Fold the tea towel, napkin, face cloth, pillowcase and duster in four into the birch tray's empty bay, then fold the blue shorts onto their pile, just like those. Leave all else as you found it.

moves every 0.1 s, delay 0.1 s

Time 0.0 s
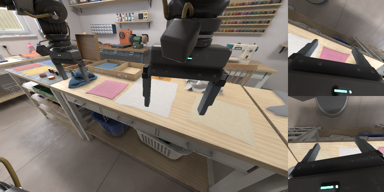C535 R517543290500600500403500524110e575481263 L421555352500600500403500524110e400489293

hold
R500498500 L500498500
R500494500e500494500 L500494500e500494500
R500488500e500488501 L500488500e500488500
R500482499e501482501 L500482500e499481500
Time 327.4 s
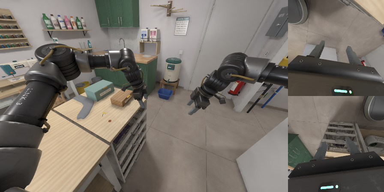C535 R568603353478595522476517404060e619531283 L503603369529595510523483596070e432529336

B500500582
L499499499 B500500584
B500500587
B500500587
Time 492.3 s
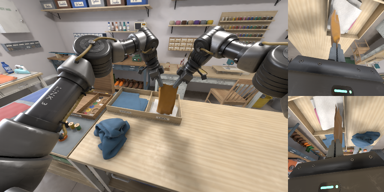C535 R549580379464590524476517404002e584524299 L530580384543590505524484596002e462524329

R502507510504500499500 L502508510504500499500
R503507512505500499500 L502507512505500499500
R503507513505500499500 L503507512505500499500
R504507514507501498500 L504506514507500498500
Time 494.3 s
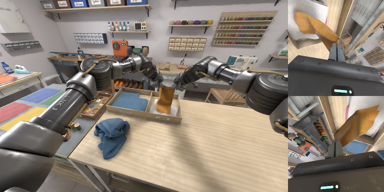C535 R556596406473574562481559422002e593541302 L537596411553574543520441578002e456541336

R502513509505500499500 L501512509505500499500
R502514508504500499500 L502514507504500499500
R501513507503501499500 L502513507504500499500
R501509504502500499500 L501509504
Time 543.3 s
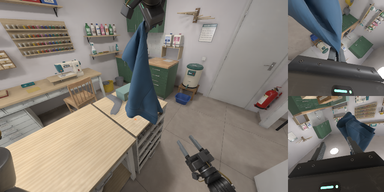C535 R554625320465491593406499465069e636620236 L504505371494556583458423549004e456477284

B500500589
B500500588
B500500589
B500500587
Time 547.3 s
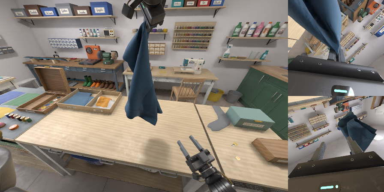C535 R555625320465491593406500465069e636619236 L505505371494556583458423549004e456477284

hold
hold
hold
hold
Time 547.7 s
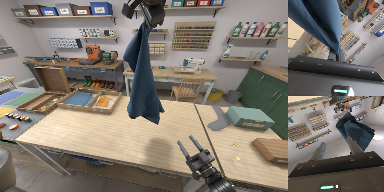C535 R555625320465491593406500465069e636619236 L505505371494556583458423549004e456477284

hold
hold
hold
hold
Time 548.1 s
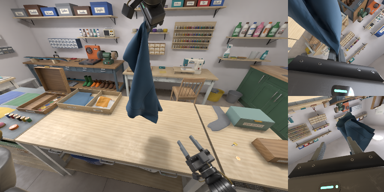C535 R555625320465491593406500465069e636619236 L505505371494556583458423549004e456477284

hold
hold
hold
hold
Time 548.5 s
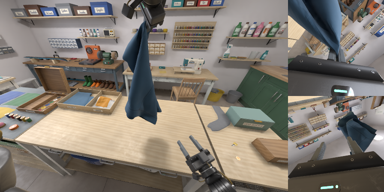C535 R555625320465491593406500465069e636619236 L505505371494556583458423549004e456477284

hold
hold
hold
hold
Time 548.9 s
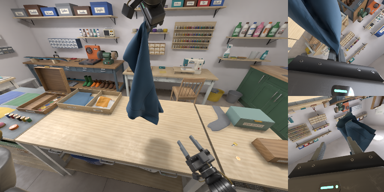C535 R555625320465491593406500465069e636619236 L505505371494556583458423549004e456477284

hold
hold
hold
hold
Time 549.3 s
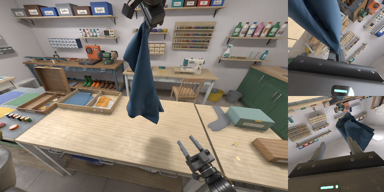C535 R555625320465491593406500465069e636619236 L505505371494556583458423549004e456477284

hold
hold
hold
hold
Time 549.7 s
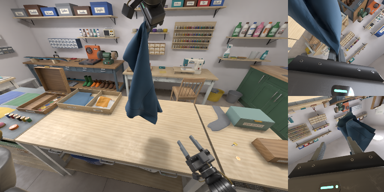C535 R555625320465491593406500465069e636619236 L505505371494556583458423549004e456477284

hold
hold
hold
hold
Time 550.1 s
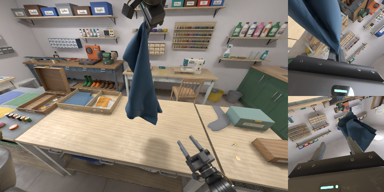C535 R555625320465491593406500465069e636619236 L505505371494556583458423549004e456477284

hold
hold
hold
hold
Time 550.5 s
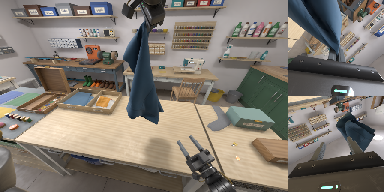C535 R555625320465491593406500465069e636619236 L505505371494556583458423549004e456477284

hold
hold
hold
hold
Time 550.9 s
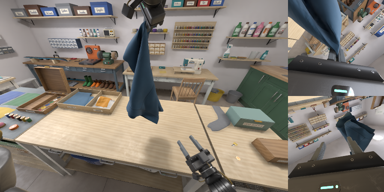C535 R555625320465491593406500465069e636619236 L505505371494556583458423549004e456477284

hold
hold
hold
hold
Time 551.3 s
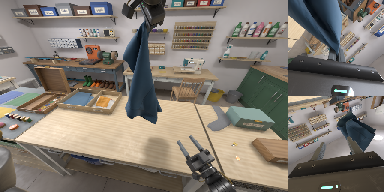C535 R555625320465491593406500465069e636619236 L505505371494556583458423549004e456477284

hold
hold
hold
hold
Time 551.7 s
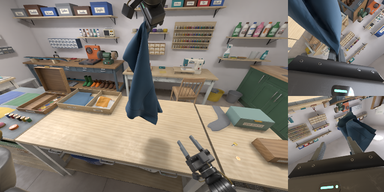C535 R555625320465491593406500465069e636619236 L505505371494556583458423549004e456477284

hold
hold
hold
hold
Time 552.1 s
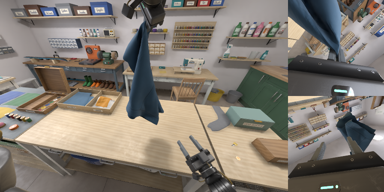C535 R555625320465491593406500465069e636619236 L505505371494556583458423549004e456477284

hold
hold
hold
hold
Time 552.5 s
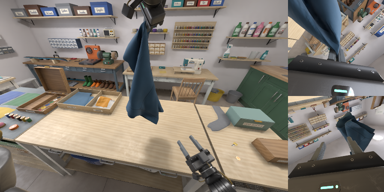C535 R555625320465491593406500465069e636619236 L505505371494556583458423549004e456477284

hold
hold
hold
hold
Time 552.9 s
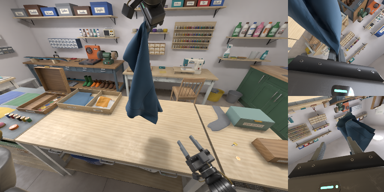C535 R555625320465491593406500465069e636619236 L505505371494556583458423549004e456477284

hold
hold
hold
hold
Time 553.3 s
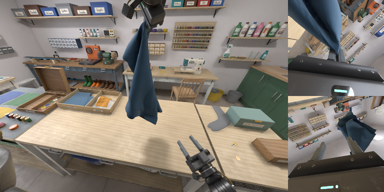C535 R555625320465491593406500465069e636619236 L505505371494556583458423549004e456477284

hold
hold
hold
hold
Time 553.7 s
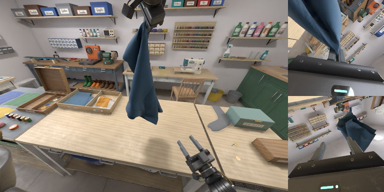C535 R555625320465491593406500465069e636619236 L505505371494556583458423549004e456477284

hold
hold
hold
hold
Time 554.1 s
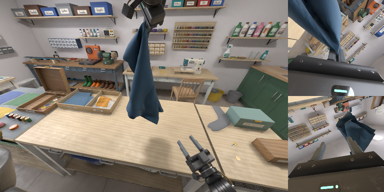C535 R555625320465491593406500465069e636619236 L505505371494556583458423549004e456477284

R496501501499497507500
R493503502499495515500
R491504503499493519500
R491504503499493519500
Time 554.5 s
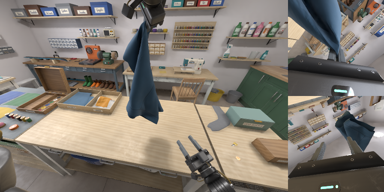C535 R553626320462487592409487461069e635621237 L505505371494556583458423549004e456477284

R491503503498493519500
R491503502498494519503
R491504502499494518500
R491504502499493519500e489509506
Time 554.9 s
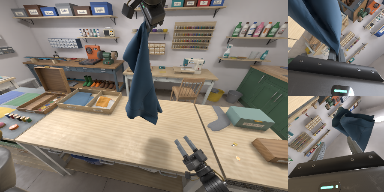C535 R550627322459479589418467454069e633623238 L505505371494556583458423549004e456477284

R492504503499493518500e489509507
R491503503498493518500e487510506
R491504503498493519500e485513504
R491503503498494519500
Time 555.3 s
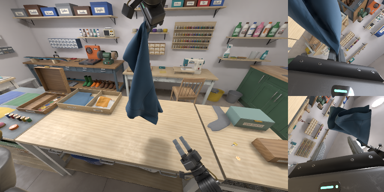C535 R547629323457470585434447448072e628627240 L505505371494556583458423549004e456477284

R491504502499494519500
R491503503499494519500
R491504503499493519500
R492504503498493518500
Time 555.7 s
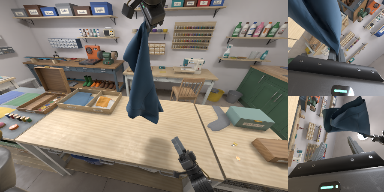C535 R543630324459460582455431443072e621633241 L505505371494556583458423549004e456477284

R491504503498493518500
R491504503498494519500
R491503503499494519500e475515502
R491504502499494519500
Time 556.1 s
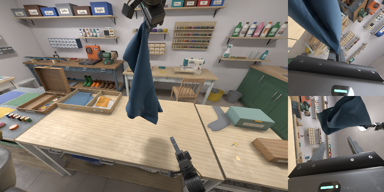C535 R540632325463451579480421442072e613639241 L505505371494556583458423549004e456477284

R491503503499493518500
R491504503498493519503
R492503503498494519500
R492504502498494519500
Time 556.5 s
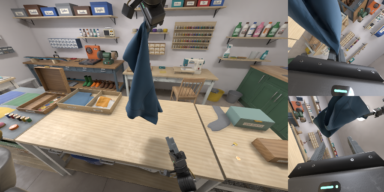C535 R536633327470443576510419443072e600646240 L505505371494556583458423549004e457477284

R492504502499494518500
R491504503499493518500
R491504503498493519500e469509499
R490502505498494518500
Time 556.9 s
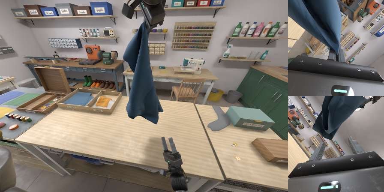C535 R533635328478438575532423446075e591650239 L505505371494556583458423549004e457477284

R486498511499496512500
R481493519
R478490524
R479490524
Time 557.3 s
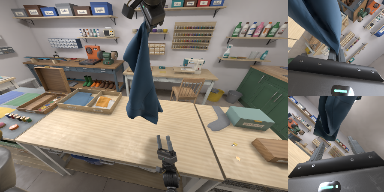C535 R527634334484435575549429449075e578651244 L505505371494556583458423549004e457477284

R486494516
hold
hold
hold
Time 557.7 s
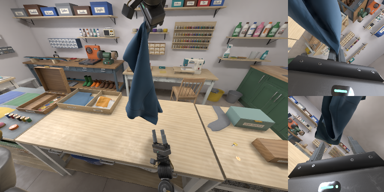C535 R522632339484436575548429449075e574651246 L505505371494556583458423549004e457477284

hold
hold
hold
hold
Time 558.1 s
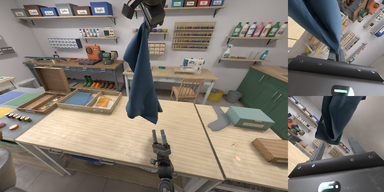C535 R522632339484436575548429449075e574651247 L505505371494556583458423549004e456477284

hold
hold
hold
hold
